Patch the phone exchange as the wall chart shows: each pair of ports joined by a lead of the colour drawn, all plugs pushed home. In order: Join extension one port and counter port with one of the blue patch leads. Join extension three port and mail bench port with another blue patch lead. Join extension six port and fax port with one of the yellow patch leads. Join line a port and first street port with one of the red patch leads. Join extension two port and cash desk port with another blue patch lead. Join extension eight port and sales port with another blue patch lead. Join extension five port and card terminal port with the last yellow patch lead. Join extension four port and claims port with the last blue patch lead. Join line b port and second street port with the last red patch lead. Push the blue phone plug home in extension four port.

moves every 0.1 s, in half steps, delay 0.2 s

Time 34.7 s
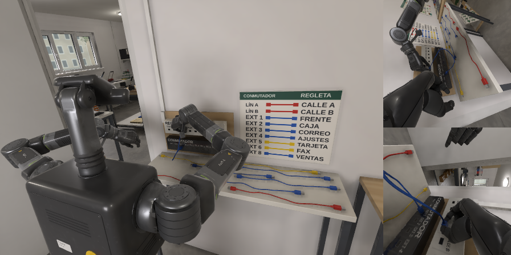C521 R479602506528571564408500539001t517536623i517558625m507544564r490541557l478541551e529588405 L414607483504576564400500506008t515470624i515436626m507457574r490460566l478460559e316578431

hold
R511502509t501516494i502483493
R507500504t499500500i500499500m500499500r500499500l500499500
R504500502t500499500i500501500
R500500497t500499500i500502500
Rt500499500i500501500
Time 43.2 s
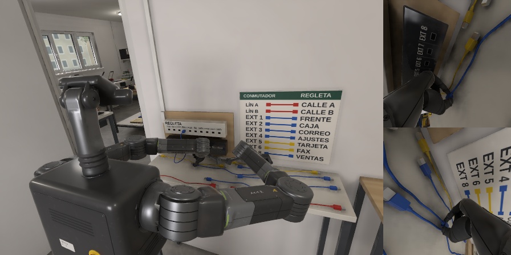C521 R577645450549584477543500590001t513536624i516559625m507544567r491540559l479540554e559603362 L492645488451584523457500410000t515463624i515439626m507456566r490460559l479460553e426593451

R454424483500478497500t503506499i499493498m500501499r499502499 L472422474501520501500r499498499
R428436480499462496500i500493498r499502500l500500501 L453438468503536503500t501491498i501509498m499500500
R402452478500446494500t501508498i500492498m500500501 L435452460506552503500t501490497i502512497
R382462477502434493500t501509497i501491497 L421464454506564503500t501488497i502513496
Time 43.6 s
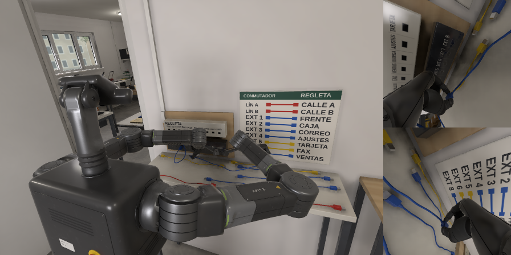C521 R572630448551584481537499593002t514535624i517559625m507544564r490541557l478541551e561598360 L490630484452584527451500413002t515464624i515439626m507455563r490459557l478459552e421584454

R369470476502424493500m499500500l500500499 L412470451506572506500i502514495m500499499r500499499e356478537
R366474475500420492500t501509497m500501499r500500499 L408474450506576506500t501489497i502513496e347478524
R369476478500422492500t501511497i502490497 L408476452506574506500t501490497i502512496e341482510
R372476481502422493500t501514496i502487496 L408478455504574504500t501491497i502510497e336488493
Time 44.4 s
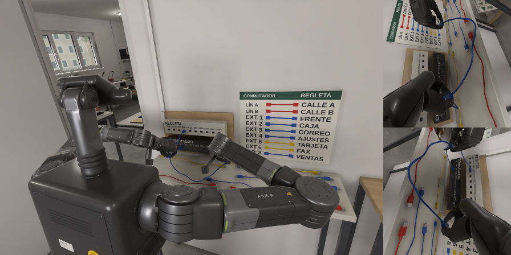C521 R528618442554577534448499585002t513535624i516559626m507545563r490542557l478541551e564594348 L461618469489578562402501482002t515465625i516440626m506455562r490457556l478458551e364577462

R394508565501466499500t502508498i501492498e469512601 L433514525500534500500i501506498m500500504l500501502
R398508572503470500500t502511497i501490497 L433516531500530500500r500501502l500501502
R401510572503472500500t502512496i502489496 L434518529500528500500i501505499r500501502
R406508573503474500500 L440514530500526500500t501495499m500500502l500500502
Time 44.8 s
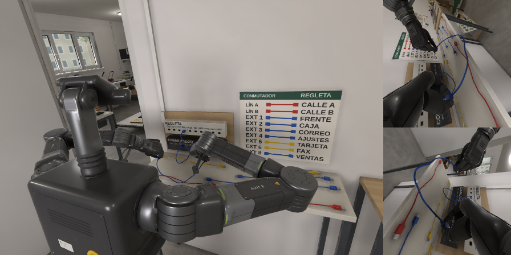C521 R504617450541576551422500563003t512535624i516559625m507545563r490543556l478541551e560595364 L447618469509577563401500515003t515466625i516440626m506456566r490458559l479459553e339578452

R423512573503478500500t502510497 L448512524500522500500
R450518575503482500500t502512496 L463510519500516500500t501496499r500500501
R481524576503488500500t502514495i501486495 L477506511500512500500i500504499m500500501r500500501
R507528577t504516495i501485494 L490502504t500496499m500500502r500500502l501501501
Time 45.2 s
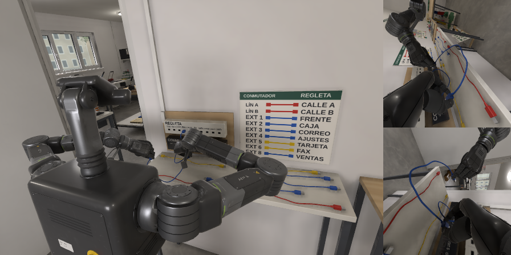C521 R484620466531575558412500547002t512535624i517559625m507545563r490543556l478541551e550598383 L434622475521577560406500534003t515465625i516440626m506456569r490459561l478460555e325580441

R524530574t505516495i502484494
R527530571t505517495 Lt500497499l501500501
R524524563 Lr500500501l500500501
R517516547e483496517 Lm500501501
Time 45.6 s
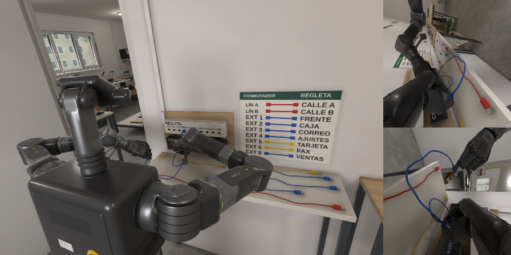C521 R481626484527575561409500540002t512535624i516559625m507545563r490543556l478541551e543600391 L430623477526577559408500540003t515466625i515440626m506456571r490459563l479461557e322581439

R512508530t503514496i502487496l500501499 Li501503499
R508502514t503509498i501492498 Lr500500501
Rt503507498i501493498m500500501l501500500
Rt502506498i501493498m500499502r500499502l501499502 Li500504499
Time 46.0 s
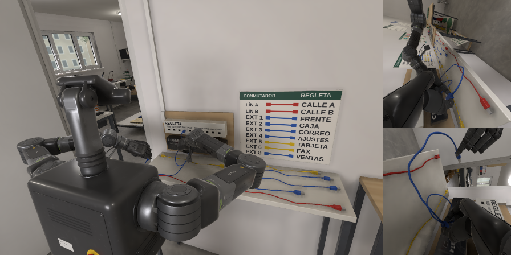C521 R485630494527574561409500541002t513535624i516559625m507545563r490543556l478542551e540600395 L430623477526577559408500540003t515466625i515440626m506457572r490459564l479461558e322580439

Ri501494498m500499503r500499503 Lt500495499i500505499
Rm500499503r500499503l501499503 L500496497i500506498m500500499r500500499
Rt501506499m500500503r500499502 Lr500500498l500500499
Rt501507498i501492498 Li501505499
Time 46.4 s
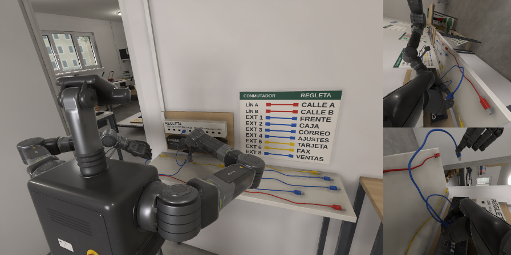C521 R485630495527574561409500541003t514534624i516559626m507544564r490542558l478541552e539600395 L430623477526577559408500540003t515466625i515440626m506457572r490459564l479461558e322580439

Rt501508498 Lt500496499i500504499
R503498497m500500499r500500499l500500499 L503498497t500495499
R504498496 L504498496t500496499i501504499r500500501
Rt501507498i501493498 L504498496
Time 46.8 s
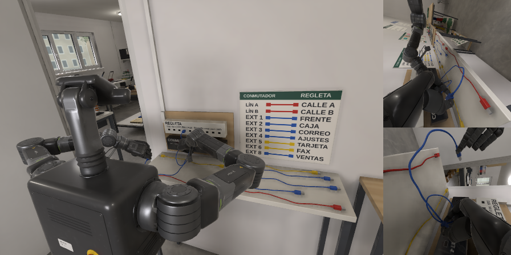C521 R485630495527574561409500541003t514534624i516559626m507544567r490541560l479540554e539600395 L430623477526577559408500540003t515466625i515440626m507457571r490459563l478461557e322580439

Ri501494498m500500501l500500501 Ll501500501
Rt502506498r500500501 Lt500497499i500503499m500500501
R500498497 Lr500500501
Rt501507498i501493498m500500501r500500502
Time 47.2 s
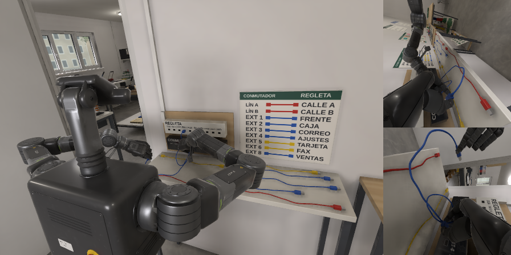C521 R485630495527574561409500541003t514534624i516559626m507544566r490541559l478540553e540600394 L430623477526577559408500540003t515466625i516440626m507457571r490459563l478461557e322580439

R500498500t502512497i502488497r500500501
R500496506500500503500t502518495i503483494m500500499r500500499l501500499 Lt500495499i501505499
R500496511501498504500t502518494i503482493m500500497r500501497l500501498 Lt500494498m500500499r500500499
R501496516t502518494 Li501506498m500500498r500500498l500500499
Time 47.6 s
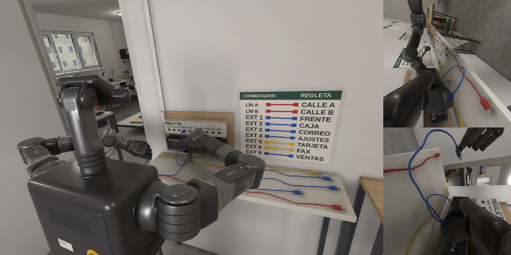C521 R485630495527574561409500541003t514534624i516559626m507544568r490541560l478540554e540600395 L430623477526577559408500540003t515466625i515440626m507457572r490459564l479461558e322580439

R500498514503500503500m500500497r500501498l500501498 Lt500495499
R501498513m500501498r500501498
R503500511 Lt501494498i501506498
R504498510501498499500 Lt501493498m500500499r500499499l500499499
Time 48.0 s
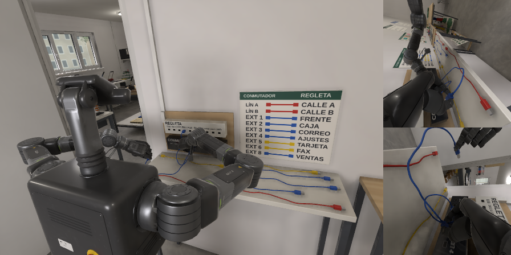C521 R485630498525575562408498540002t514535625i516559626m507544565r490542558l478541552e538600396 L430623477526577559408500540002t515465625i516440626m507457571r490459563l479461557e322580439

R508494509504494499500t502522492i504480492 Li501506499m500500498r500499498
R513494507506492497500t502525490i504477490 Ll500499498
R515494507506494497500t502529488i504473488 Lt501493498i501507498m500500498
R514494506504494499500t501531486i502470485
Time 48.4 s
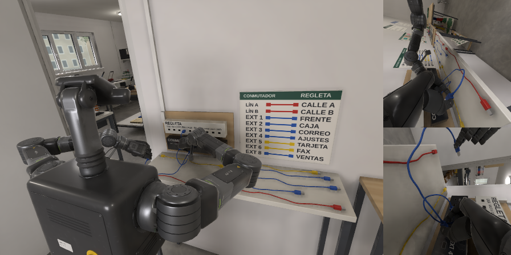C521 R485630500524574563408497538002t517535625i517558626m507545563r490543556l478542551e537601397 L430623477526577559408500540002t515465625i516440626m507457570r490459562l479460556e322580439

Rt502534483i504467482
R511496506t502535483i506465481 Lt500494498i501506498
hold
hold
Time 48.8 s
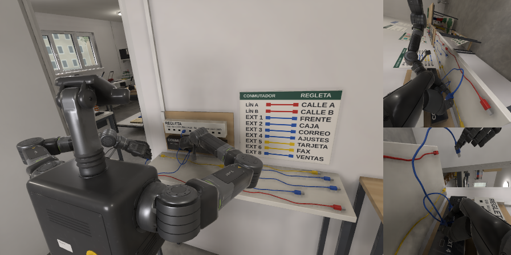C521 R486629500522572566406497534001t517536624i516559626m507545563r490543556l478542551e538601396 L430623477526577559408500540002t515465625i516440626m507456568r490459561l478460555e322580439

Lt501493498i501507498
Lt501492498i501508498r500500499
Lt501491498m500499498r499500498l500500499
hold
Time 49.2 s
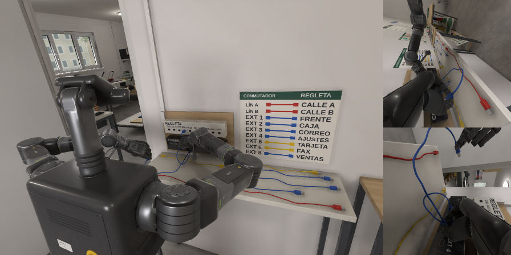C521 R486629500522572566406497534001t517537624i516559626m507545563r490543556l478542551e538601396 L430623477526577559408500540002t515465624i516440626m507456568r490459561l478460555e323580439

R510498504503500500500 Lt501493498l500500499
R510500504504500499500 Lt500494498i500507498
R511500506 Lm500500501
R511500509506502497500 Li501507498r500500501l501500501
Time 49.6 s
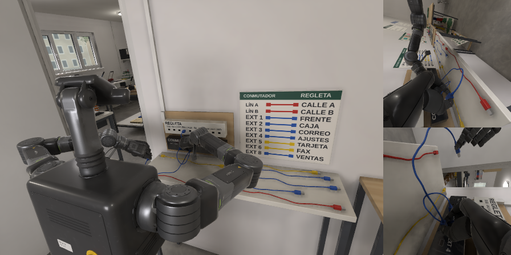C521 R486629501522572566406497534001t517537624i516559626m507545563r490543556l478542551e538601396 L430623477526577559408500540002t515465625i516440626m507455566r490459559l478459554e323580439

Lm500501501
R511500509
hold
hold
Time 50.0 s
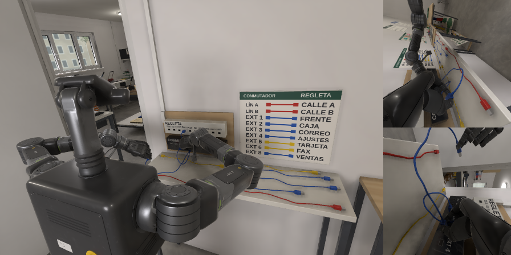C521 R486629501522570568406497534000t517537624i516559626m507545563r490543556l478542551e538601396 L430623477526577559408500540002t515465624i516440626m507456567r490459560l478459554e323580439

R510500504
R508500500
R507500496
R504500490
R502500487
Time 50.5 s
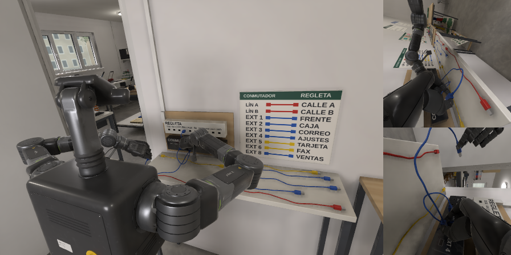C521 R486629501523570568406497534000t517537624i516559626m507545563r490543556l478542551e538601396 L430623477526577559408500540002t515465624i516440626m507456567r490459560l479459555e323580439

R499498484
hold
hold
hold
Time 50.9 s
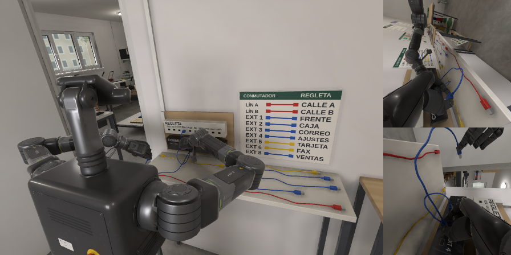C521 R486629500523569568406497535001t515537624i516559626m507545563r490543556l478542551e539602395 L430623477526577559408500540002t515465624i516440626m507456567r490459560l479459555e323580439

R498498486499500499500t505532485i507467483r499500500
R496498484496502498500t503520492i504478491m500498503r500498504l501499503
R498498483494506500500t501505498i501493498m499499508r500497508l501497505
R498500486492508500500t501500500i500498500m499499509r500499506l500498504
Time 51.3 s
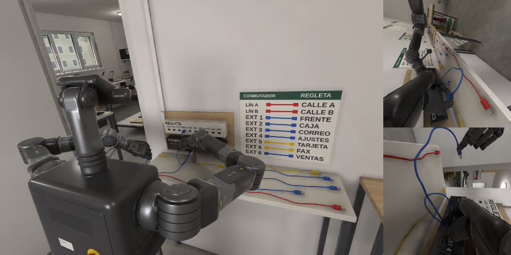C521 R486630499523570568406497535001t514536624i516559626m507545563r490543556l478542551e540602394 L430623477526577559408500540002t515465624i516440626m507456567r490459560l479459555e322580439

R496502487490508501500t500501500r500500503l500499503
R496500490492506500500m500499503r500500502
Rt500504499i500496498m500500502r500500502l500500502
R500498494i501496498r500500502
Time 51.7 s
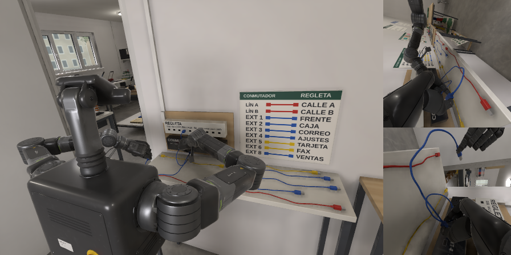C521 R485630496526573563408499539003t515533625i515560626m506544572r490541563l478539556e539601394 L430623477526577559408500540002t515465624i516440626m507456567r490459560l479459555e322580439

R502498496t501505499i501496498r500500502l500500502
Ri501495499
Rt501506499
Rt501507498
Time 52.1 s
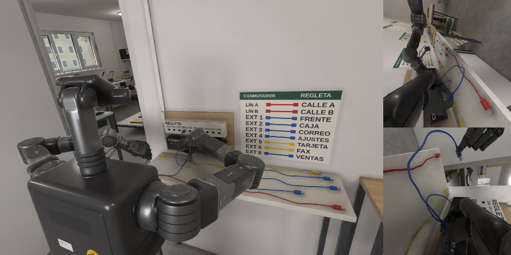C521 R485630495527574561408501540003t515534625i516560626m506544574r490541565l478539558e539601395 L430623477526577559408500540002t515465624i516440626m507456567r490459560l479459555e322580439

Rt501511497i501491497m500500498r500500498l501500499
R500496500501500501500t502519493i503482493m500500497r500500497l501500497
R501496504501502504500t503530487i505471486m500500497
R501496510503502506500t505536482i507466481m500500497r500500497
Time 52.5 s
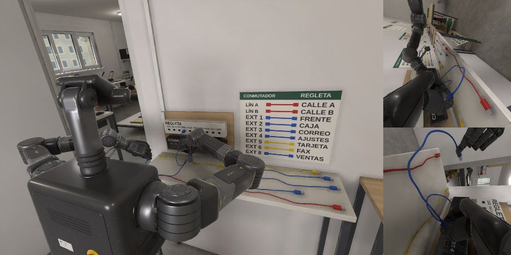C521 R485630495527574561408501540002t515535625i516560626m506544574r490540566l478539559e539601395 L430623477526577559408500540002t515465624i516440626m507456567r490459560l479459555e322580439

R501498513m500500497r500500497l501501498
R501498513503500503500m500500497l501501498
R503498511m500500497r500500497l500501498
R501498510m500500497l500500498
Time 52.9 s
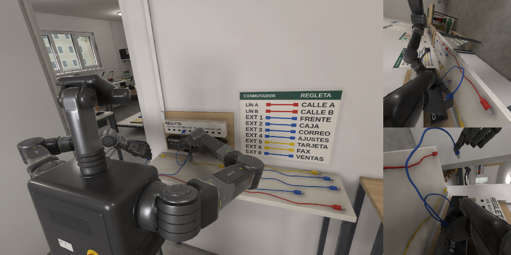C521 R485630497526574562409497541000t515536624i516559626m506544570r490540562l479539556e538601395 L430623477526577559408500540002t515465624i516440626m507456567r490459560l479459555e322580439

R503498509501498499500m500500497r500501497l500500498
R504496507501496499500
R510494507504494499500t504536482m500500497l500501498
R513494507507494499500i507466482r499501498
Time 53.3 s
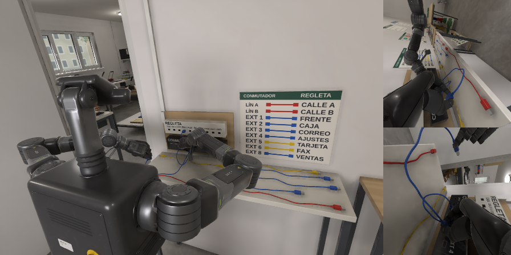C521 R485630499525574562409497541000t516536624i516559625m506544566r490540559l479540553e537601396 L430623477526577559408500540002t515465624i516440626m507456567r490459560l479459555e322580439

R517494506506494497500
R517496506504496499500
hold
hold
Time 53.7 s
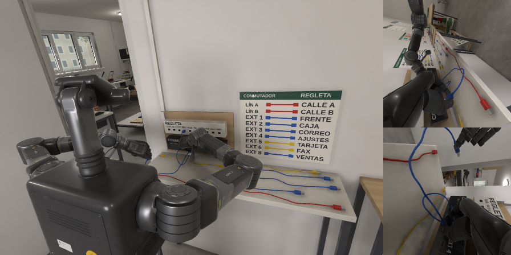C521 R485629500523572565407497536000t518537624i516559626m506544563r490542556l479541551e538601396 L430623477526577559408500540002t515465624i516440626m507456567r490459560l479459555e322580439

R510498504501500499500
hold
R508498503
hold
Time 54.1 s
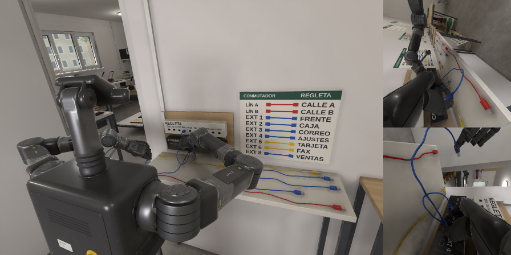C521 R486629500522572566406496535000t517537624i516559626m506544563r490542556l478541551e538601396 L430623477526577559408500540002t515465624i516440626m507456567r490459560l479459555e323580439

hold
R510496504
R511496506504502499500
R510494507506502497500
R510496507506502497500
hold
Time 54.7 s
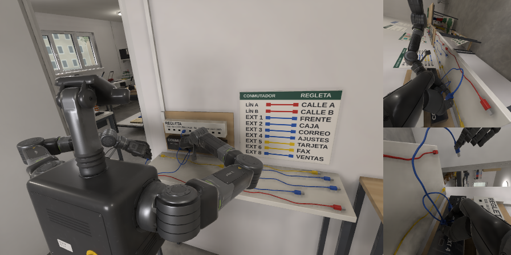C521 R486629501522571566406497535000t517537624i516559626m506544563r490542556l478541551e538601396 L430623477526577559408500540002t515465624i516440626m507456567r490459560l479459555e323580439

R511496506
R511496506503500500500
hold
hold
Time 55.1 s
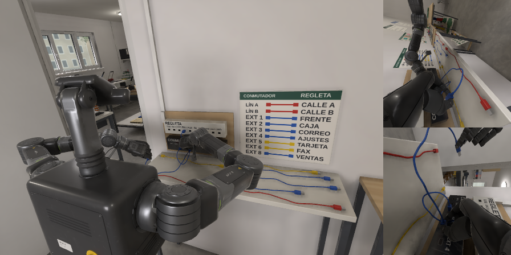C521 R486629501523570568406497535000t518537624i516559626m506544563r490542556l478541551e538601396 L430623477526577559408500540002t515465624i516440626m507456567r490459560l479459555e323580439

hold
R511498506504502499500
R511498509506502497500
R515500513507502496500
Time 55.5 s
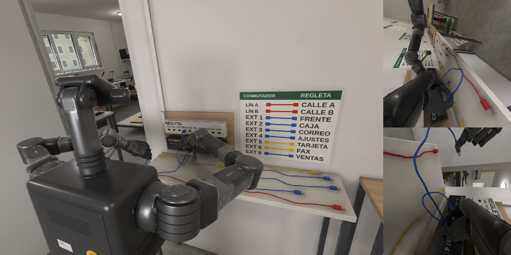C521 R486629501522570568406497534000t518537624i516559626m506544563r490542556l478541551e538602396 L430623477526577559408500540002t515465624i516440626m507456567r490459560l479459555e323580439

R518500516509502497500
R519500517
R521502519504502499500
hold
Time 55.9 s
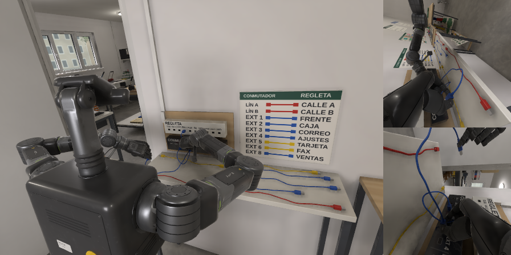C521 R487629502523567571406497534000t519537624i516559626m506544563r490542556l478541551e538602395 L430623476526577559408500540002t515465624i516440626m507456567r490459560l479459555e323580439

R515500513
hold
hold
hold
R511500509t500531485i506468484m500501500r500501500
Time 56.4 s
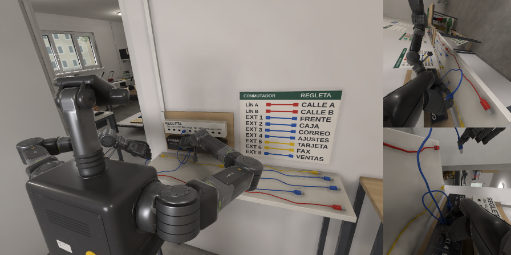C521 R487629502523566571406497534000t519537624i516560626m506544563r490542556l478541551e538602395 L430623476526577559408500540002t515465624i516440626m507456567r490459560l479459555e323580439

R506500503t498517493i503481492m500499503r500500503l501499503
R500500500t496499499i500498498m500499507r500498508l501498507
R496498496t496493500i500504499m500499509l500499505
Rt496493500i500504500m500500507r500500504l500499503
R497496494t496494500i499504500m500501505r500500502l500500502
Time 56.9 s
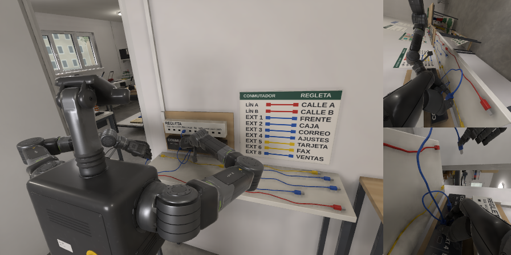C521 R487629502524566571406497535001t519536624i516560626m506543566r490541560l479540554e538603395 L430623477526577559408500540002t515465624i516440626m507456567r490459560l479459555e323580439

Rt498498500m500500502r500500502
Rt500500501i499500500m500500501r500500502l500500502
Rt501501500i500499500
Rr500500501
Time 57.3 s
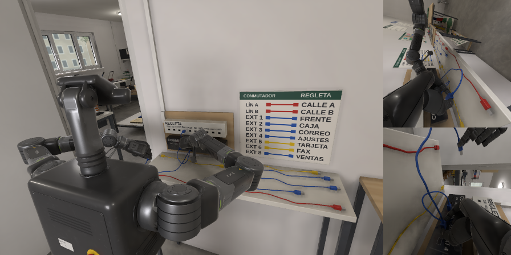C521 R486629502524566571406497535010t514529624i515564625m506543574r490540564l479539558e538603395 L430623477526577559408500540002t515465624i516440626m507456567r490459560l479459555e323580439

hold
R500500497500504497500
R499504496499510496500
R499506496499510496500e496496507
hold
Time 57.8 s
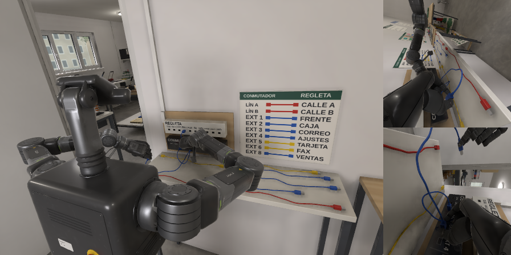C521 R487629502526566571407497536009t515530624i515564625m507543574r490540566l478539559e538603395 L430623477526577559408500540002t515465624i516440626m507456567r490459560l479459555e322580439

hold
R500498497
hold
Rt500502500i500498500
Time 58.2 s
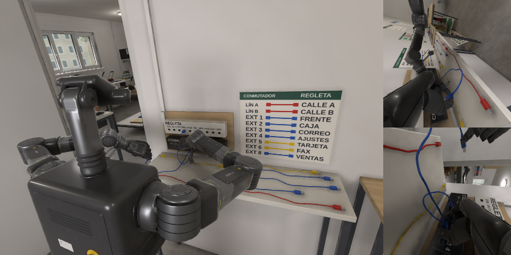C521 R487630502530566569408499540009t515530624i515564625m507543574r490540566l478539559e538602396 L430623477526577559408500540002t515465624i516440626m507456567r490459560l479459555e322581439

Rt500504500i500496500
Rt500504500
Rt500504500i500496500
Rt500499500i500496500
Rt500501500i500499500
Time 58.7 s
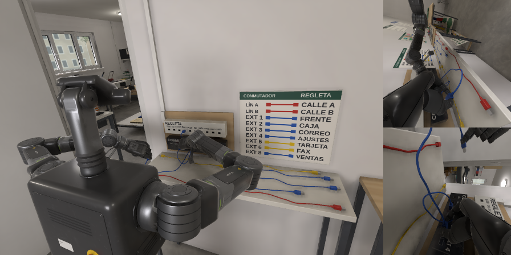C521 R486630502530566569408499540005t515533624i515561625m507543574r490540566l478539559e538602396 L430623477526577559408500540002t515465624i516440626m507456567r490459560l479459555e322581439

Rt501514495i502486495m500500499r500500499l501500499
Rt503527489i505475488m500500497r500500497l501500497
Rt505535483i507467482
Rt504534484m500500497r500500497
Rm500500497r500500497l501501498
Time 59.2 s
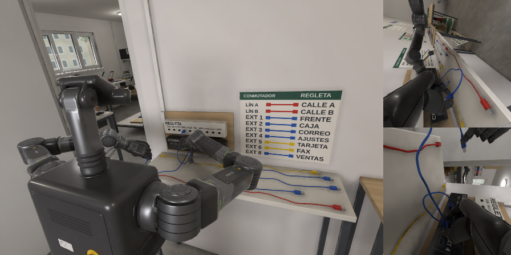C521 R486630502530566569408499540001t515535624i516558625m507543572r490540564l479539557e538602396 L430623477526577559408500540002t515465624i516440626m507456567r490459560l479459555e322581439

Rm500500497l501501498
Rm500500497r500500497l500501498
R503498500
R504498502m500500497r500501497l500500498 Lt501494499m500500501
R508498506
R511498509m500500497r500501498l500501498
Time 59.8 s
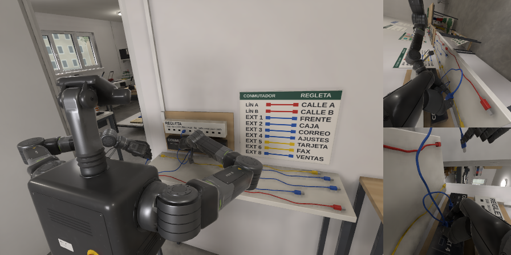C521 R486630502530566569408499540001t515535624i516558625m507544568r490540560l479540554e538602396 L430623477526577559408500540002t515465624i516440626m507456567r490459560l479459555e322581439

R514500512
R517500515m500501498r500501498l500501499
hold
Li501506498
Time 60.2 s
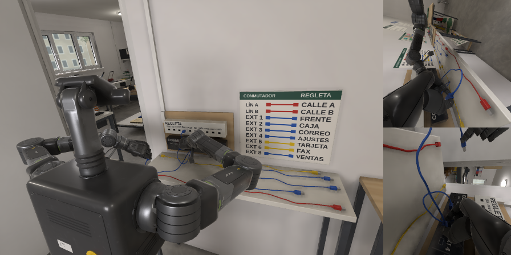C521 R487630502529566569408499540001t516535624i516558625m507544565r490541557l478541552e537602396 L430623477526577559408500540002t515465625i516440626m507456568r490459560l479459555e322581439

Rm500501499r499502499 Lt501495499r500500501
Li501505499m500500501l500501501
hold
R514500512t503530486i506471485m500499501r500500501 Lt500493498i500506499
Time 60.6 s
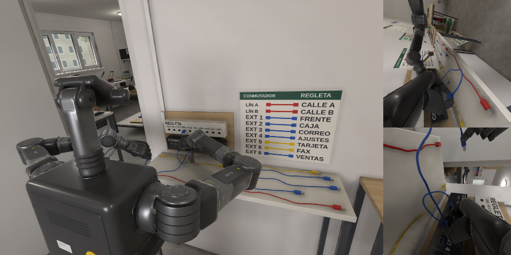C521 R487630502529566569408499539001t516535624i516558625m507545563r490542556l478541551e537602396 L430623476526577559408500540002t515465625i516440626m507456568r490459560l479459555e322581439

R510500507t501517494i503484493m500498504l500500502 Lt500494498
R507500504t499501499i500500499m499498508r500498505l500499503 Lt500495498i501506498
R503498500t498495501i499505501m499499509r500498509l501498507 Lt500497499i501505498r500500501
R500498497t498494501i498505501l501498506 Lm499500501l501500501
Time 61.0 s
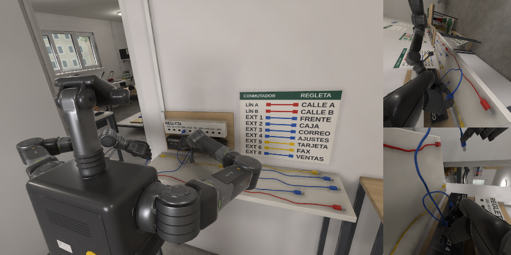C521 R487630502529566569408499540001t517535624i516558625m507544564r490543557l478541552e537602396 L430623476526577559408500540002t515465625i515439627m507456569r490459561l478460555e323581439

Rt498494501i498504501m500500504 Lt500495499r500500502
Rt499497500i499502500r500500502l500500502 Lt500493498i501506498r500500501
Rt500500499i500500499 Lm500500499r500500499l500500499
Rt500501500
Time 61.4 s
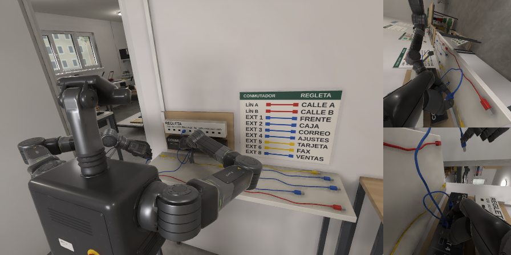C521 R487630502530566569408499540009t515530625i515564626m506543573r490541565l479539559e537602396 L430623477526577559408500540003t515466625i516440626m506456570r490459562l479460556e323581439

Ri500499500 Lt500493498i500507498m500500498l500499499
Li501508498r500499498l500499499
Lt500492498m500500498l501499499
R499492496 Ll501500499
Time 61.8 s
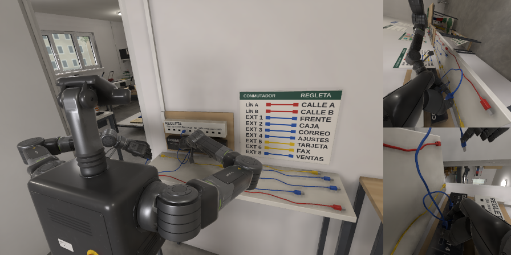C521 R487630502530566569408499540009t515530624i515564625m506543574r490541566l478539560e537602396 L430623477526577559408500540002t515465625i516440626m506456569r490459561l478460555e322581439

R497484489 Lr500500499
R494470476 Lt501493498i501507498
R491460459 Lt501494498i501506498
R489452436500502500500r500499500 L503496497r500500501
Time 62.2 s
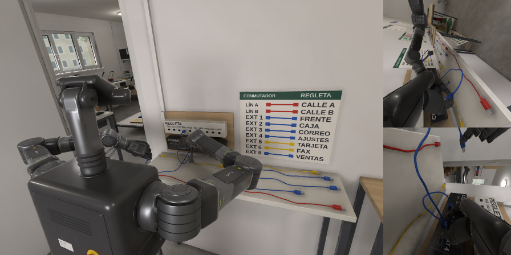C521 R486629502530566569408499540009t515530625i515564626m506543574r490541566l478539560e538602396 L430623477526577559408500540002t515465625i516440626m506456567r490458560l479460554e322581439

R488452415 L506490497t500494498m500500501
R500454398496508501500 L520472500
R515458394493516504500 L537450501t500492498i501508498
R531462390490524507500 L556426504m500500499r500500499
